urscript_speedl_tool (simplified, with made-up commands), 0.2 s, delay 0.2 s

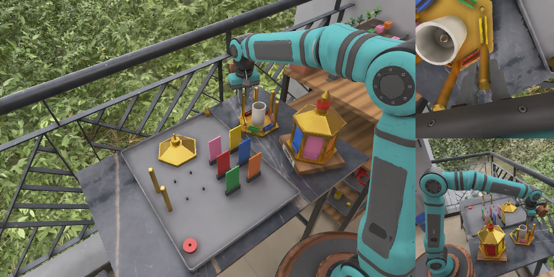R 95 651 861, 0 100 0, -97 0 -23, 15. Camera 1479, -5 71 71, 100 8 0

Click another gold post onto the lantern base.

speedl(in_tool([0.001, -0.002, -0.002, -0.01, 0.01, 0.00]), a=5)
rq_move(167)
